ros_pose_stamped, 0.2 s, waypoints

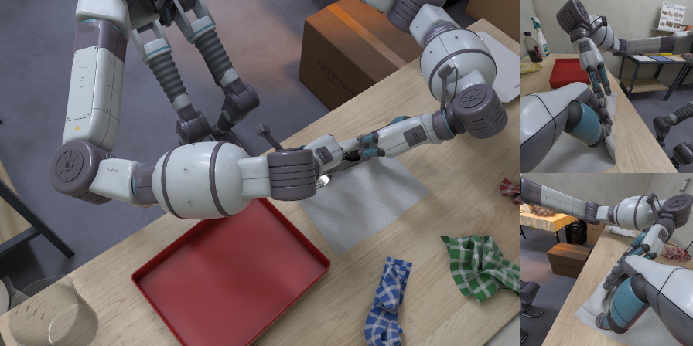R 694 -75 916, -37 3 -93, 11 99 -1, 55, tips 20 20 153, 31 97 155, 6 94 154. L 727 86 914, -58 -1 -81, -2 100 0, 0, tips 22 -55 149, 29 -67 153, 6 -67 153. Base. Camera 1069 -467 1790, -41 29 -87, 58 82 0
right_pose: {position: {x: 0.6941, y: -0.0747, z: 0.9162}, orientation: {x: -0.054, y: -0.980, z: -0.003, w: 0.190}}
right_gripper: {position: 0.0552}
right_thumb: {thumb_x: 0.0203, thumb_y: 0.0198, thumb_z: 0.1534}
right_index: {index_x: 0.0310, index_y: 0.0965, index_z: 0.1546}
right_middle: {middle_x: 0.0059, middle_y: 0.0942, middle_z: 0.1545}
left_pose: {position: {x: 0.7272, y: 0.0864, z: 0.9139}, orientation: {x: 0.008, y: -0.952, z: 0.002, w: 0.307}}
left_gripper: {position: 0.0000}
left_thumb: {thumb_x: 0.0217, thumb_y: -0.0554, thumb_z: 0.1491}
left_index: {index_x: 0.0292, index_y: -0.0671, index_z: 0.1529}
left_middle: {middle_x: 0.0061, middle_y: -0.0666, middle_z: 0.1526}
base: {forward: 0.0000, left: 0.0000, turn_left: 0.000}

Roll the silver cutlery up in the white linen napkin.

right_pose: {position: {x: 0.6784, y: -0.0729, z: 0.9167}, orientation: {x: -0.085, y: -0.988, z: -0.005, w: 0.126}}
right_gripper: {position: 0.0573}
right_thumb: {thumb_x: 0.0204, thumb_y: 0.0189, thumb_z: 0.1533}
right_index: {index_x: 0.0302, index_y: 0.0964, index_z: 0.1546}
right_middle: {middle_x: 0.0059, middle_y: 0.0966, middle_z: 0.1544}
left_pose: {position: {x: 0.7269, y: 0.0858, z: 0.9134}, orientation: {x: 0.008, y: -0.954, z: 0.002, w: 0.300}}
left_thumb: {thumb_x: 0.0250, thumb_y: -0.0759, thumb_z: 0.1395}
left_index: {index_x: 0.0289, index_y: -0.0496, index_z: 0.1450}
left_middle: {middle_x: 0.0065, middle_y: -0.0605, middle_z: 0.1496}
base: {forward: 0.0009, left: 0.0000, turn_left: 0.000}
